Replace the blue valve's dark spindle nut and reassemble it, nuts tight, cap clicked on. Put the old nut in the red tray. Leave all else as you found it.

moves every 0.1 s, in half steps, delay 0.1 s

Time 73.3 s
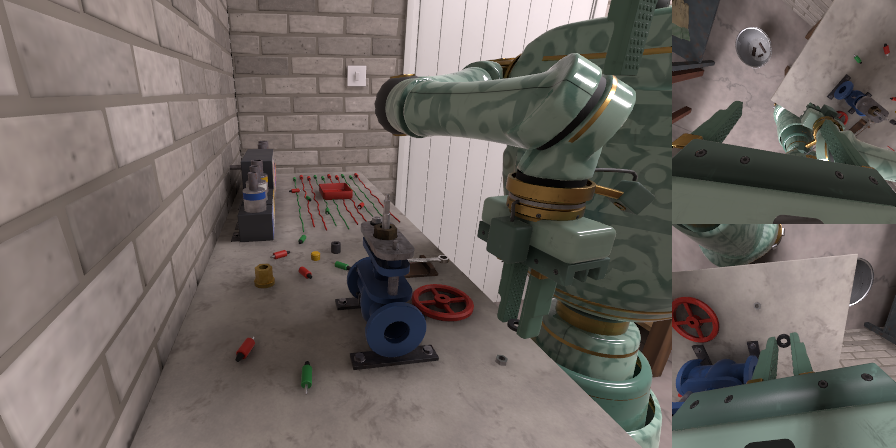C521 R550562328501600501521501402018e527504397 L550498292500600500452501588110e617463277

R511592494498552500500
R506580497498530500500
R502556500
R500534500
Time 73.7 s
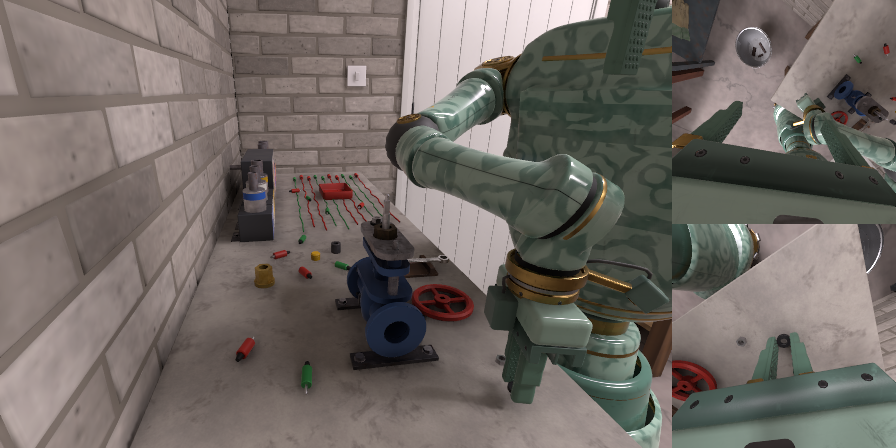C521 R552582327501600500487501401018e532520396 L550498292500600500452501588110e617463277

R500514500
hold
R500502502500502500500
hold
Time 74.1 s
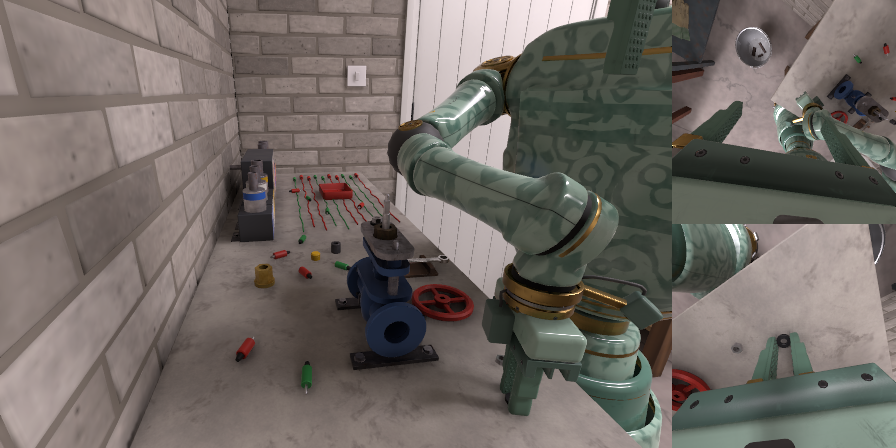C521 R552584326500600500486500401018e533522396 L550498292500600500452500588110e617463277

hold
R500502502500498500513
hold
hold
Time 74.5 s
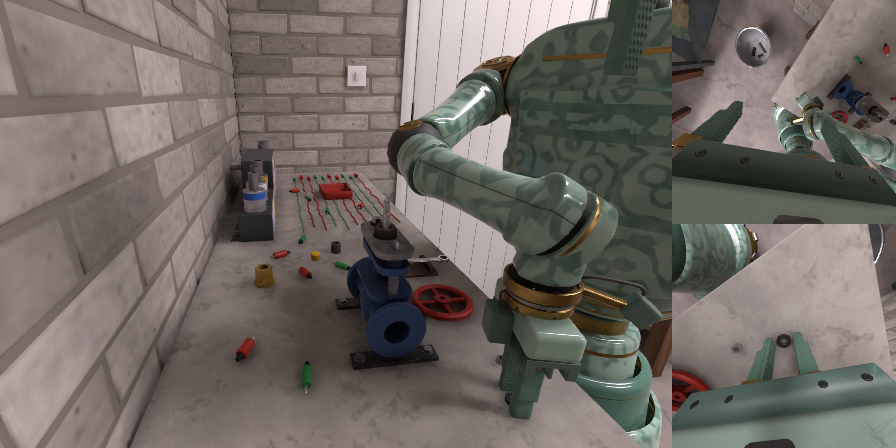C521 R552584326500600500486500401031e533522396 L550498292500600500452500588110e617463277

R500502502
R500500502
R500492502
R500476502500502502500
R500450502500508500500
R501428504500518500500
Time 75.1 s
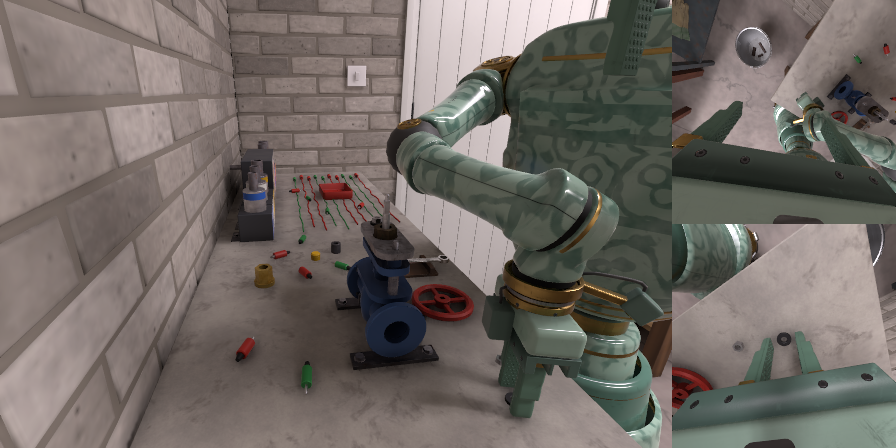C521 R551582327500600500486500401031e533521396 L550498292500600500452500588110e617463277

R495408509500534500500
R492398513500548500500
R487394520500558500500
R480396527500562500500
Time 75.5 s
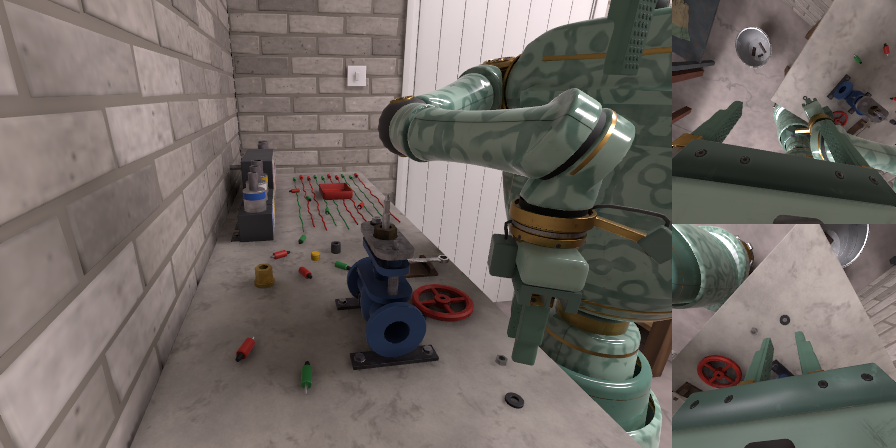C521 R550564328500600499463500407031e528511397 L550498292500600500452500588110e617463277

R471402539500564500500
R465408548502566500500
R456420559502566498500e465448550
R447432567500564498500
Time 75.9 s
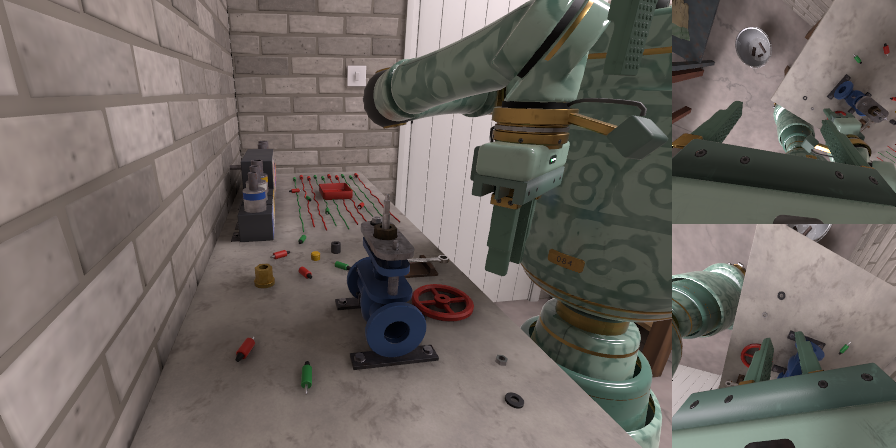C521 R544542336500600500424499435031e522501403 L550498292500600500452500588110e617463277

R441446576500564500500
R438460582502566500500
R434474585502566500500
R434488585500564500500
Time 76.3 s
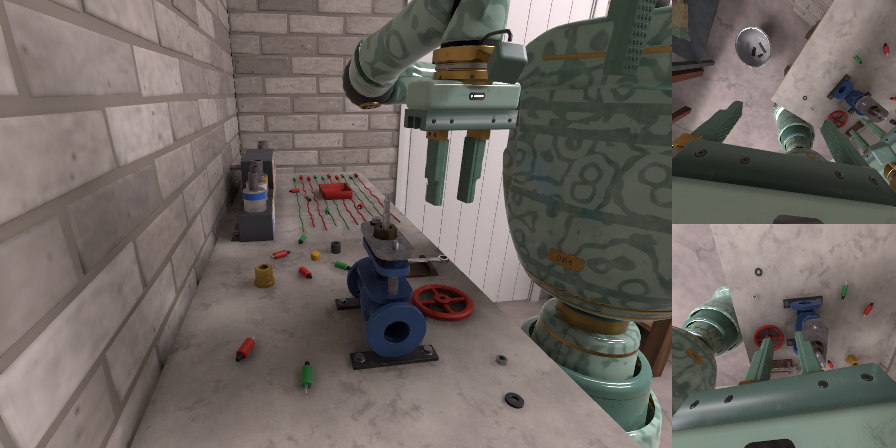C521 R532530351500600499402500478031e514494418 L550498292500600500452500588110e617463277

R437504580500560500500
R446522571502556500500
R461542550502542500500
R478556528500526500500
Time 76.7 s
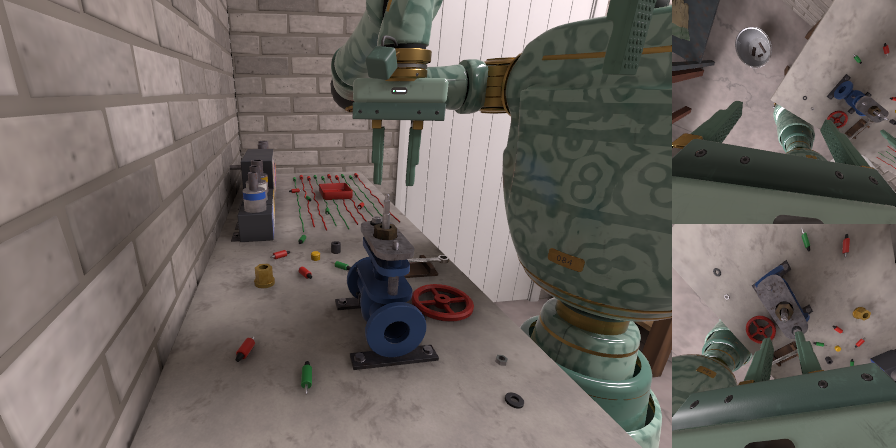C521 R518531368500600499403500523031e509498436 L550498292500600500452500588110e617463277

R490548512500512500500
R499532504
R502514502
hold
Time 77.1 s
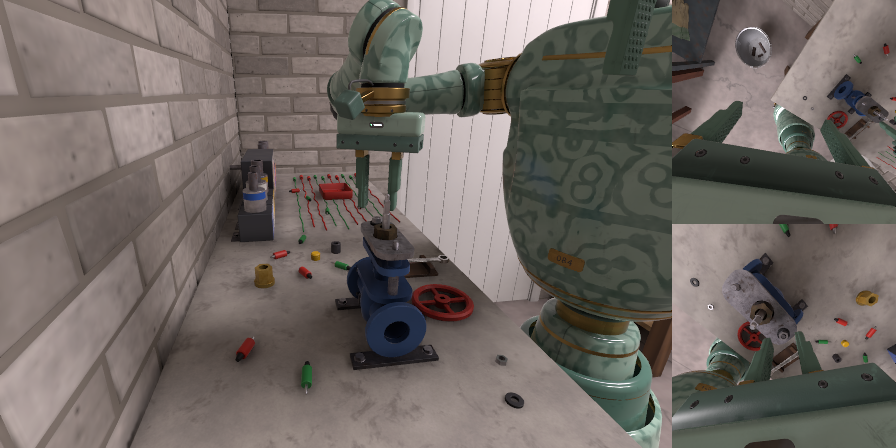C521 R515541372500600500406500535031e509505441 L550498292500600500452500588110e617463277

hold
hold
hold
R500508500500504500492
R500514500
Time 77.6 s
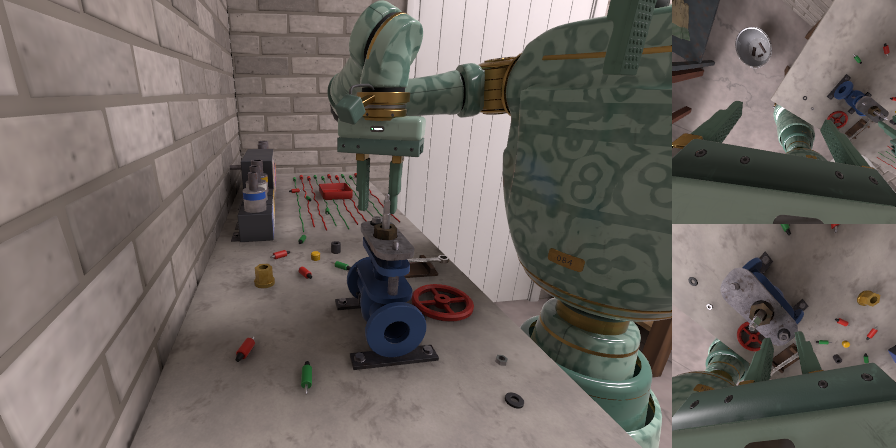C521 R515541372500600500406500535030e509505441 L550498292500600500452501588110e617463277

R500516500500502500500
R500514502
R502508502
hold
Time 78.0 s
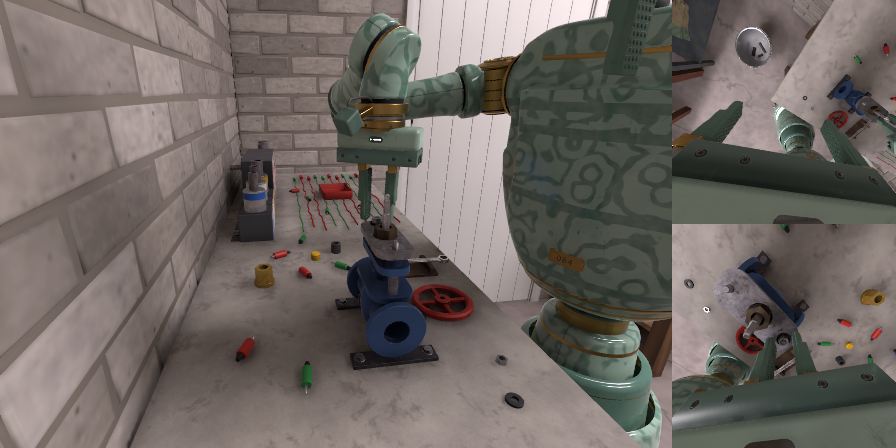C521 R515545372500600500407500537023e509508441 L550498292500600500452501588110e617463277

hold
hold
R500500500
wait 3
R502498502500500500476
hold
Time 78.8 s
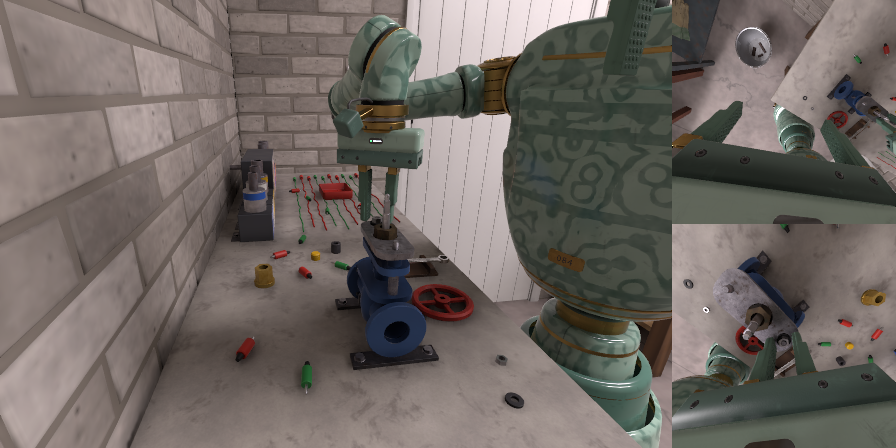C521 R515545372500600500407500537014e509508441 L550498292500600500452501588110e617463277

hold
hold
R500498500500476500500
R500498500500430500500
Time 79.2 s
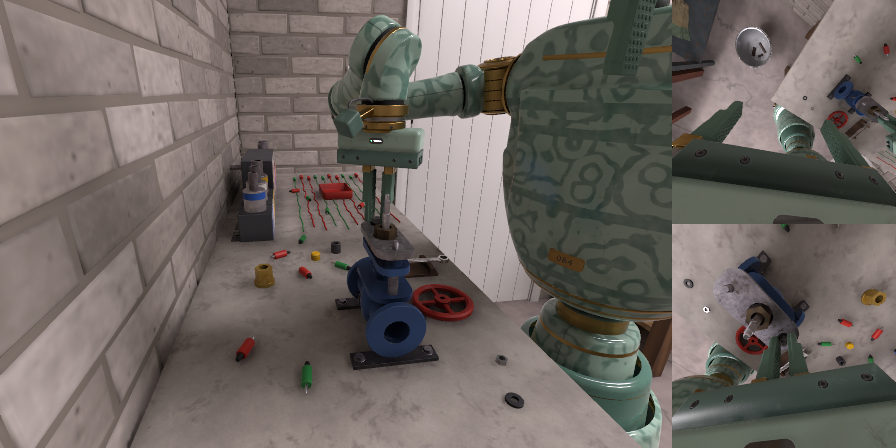C521 R515545372500600500405500530012e509508441 L550498292500600500452501588110e617463277

R500498500500396500500
R500498500500386500500e497476505
R500498500500386502500
R500498500500386502500
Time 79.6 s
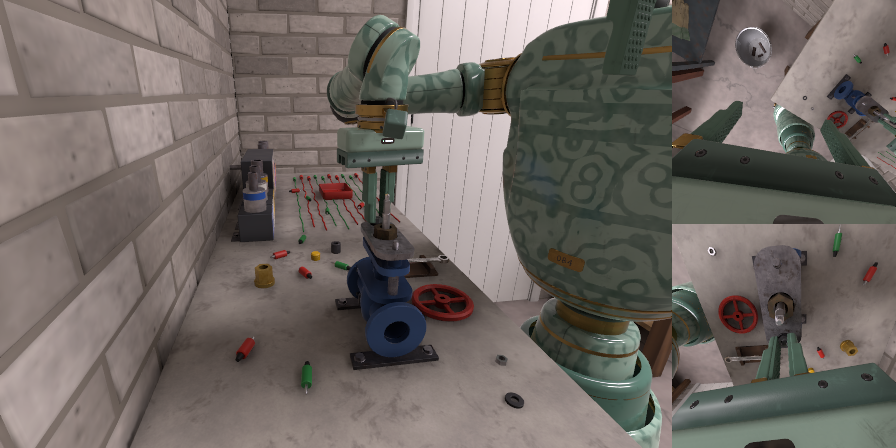C521 R515545372501600500408500461012e509504442 L550498292500600500452501588110e617463277

R500498500500386502500
R500498500500386502500
R502498500500384502500
R502498500500384502500
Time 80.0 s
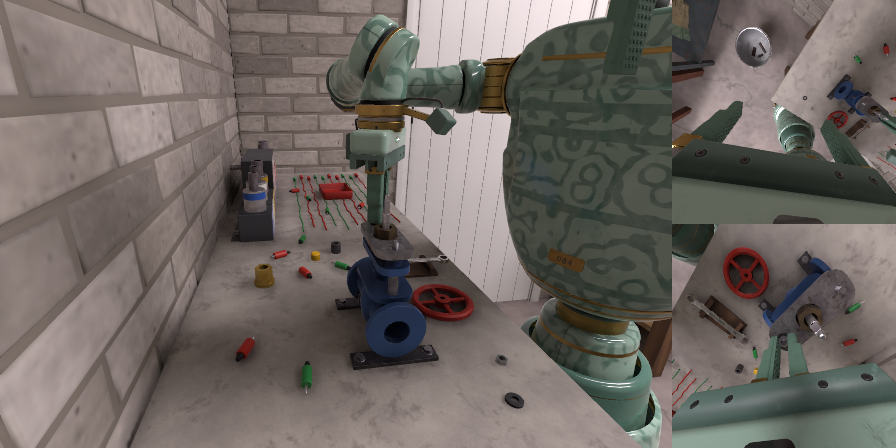C521 R515545372501600500481500402012e508496443 L550498292500600500452501588110e617463277

R502498500500386502500
R500498500500386502500
R500498500500386502500
R500498500500386502500
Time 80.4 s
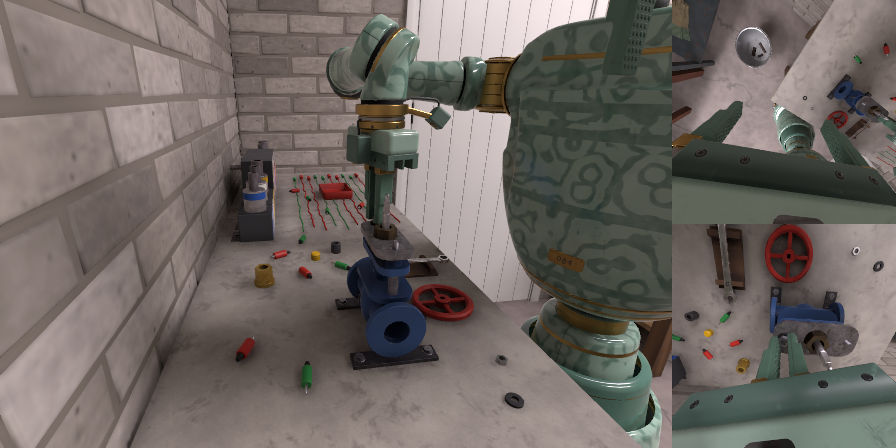C521 R515545372500600500553500415012e508492443 L550498292500600500452501588110e617463277

R500498500500384502500
R500498500500384502500
R500498500500386502500
R500498500502386502500
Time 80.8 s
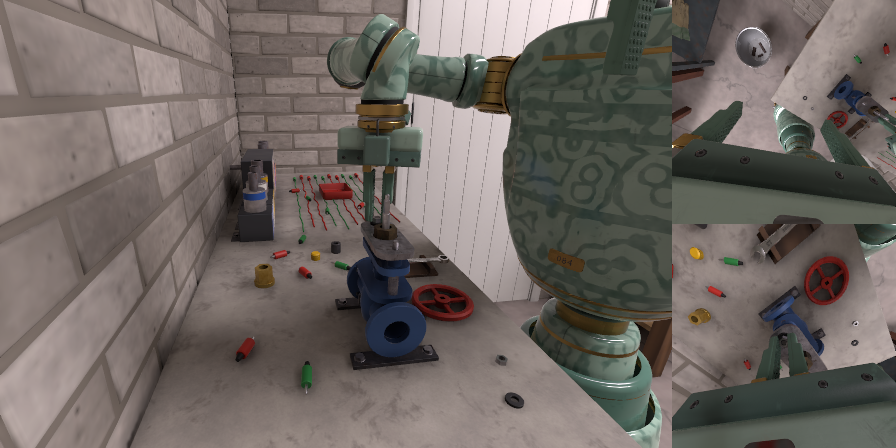C521 R515545371500600500599500486012e509486444 L550498292500600500452501588110e617463277

R500498500502386502500
R500498500500386500500
R500498500500386500500
R498498500500384500500
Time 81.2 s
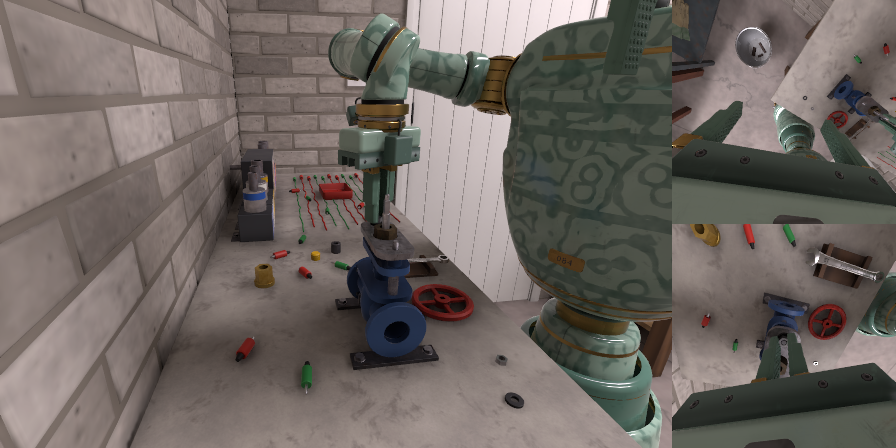C521 R515545371500600500575500566012e509482443 L550498292500600500452501588110e617463277

R498498500500384500500
R498498500500386502500
R498498500500386502500
R498498500500386502500
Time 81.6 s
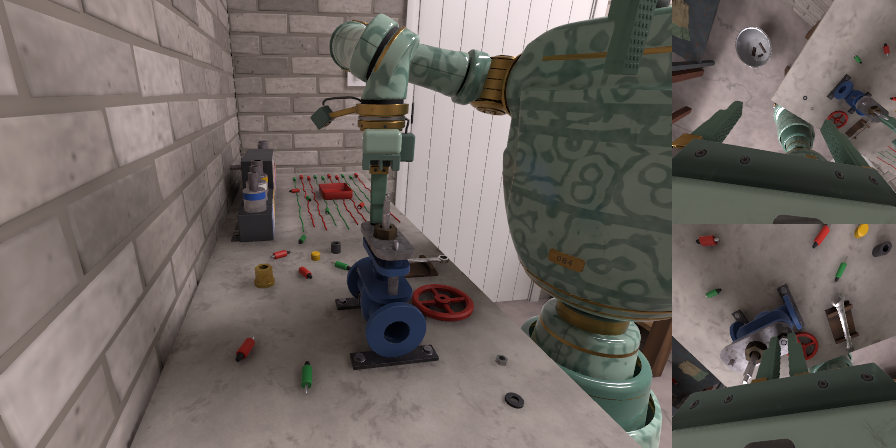C521 R515545371500600500498500600012e510479443 L550498292500600500452501588110e617463277

R498498500500386502500
R498498500500386502500
R498498500500410502500
R498498500500456502500
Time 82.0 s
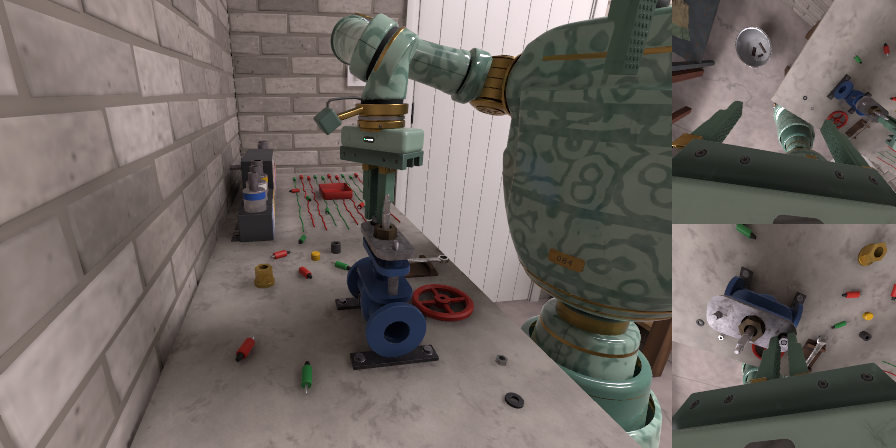C521 R515545371501600500420501560012e511475443 L550498292500600500452500588110e617463277

hold
hold
hold
hold
R498498500500502502511
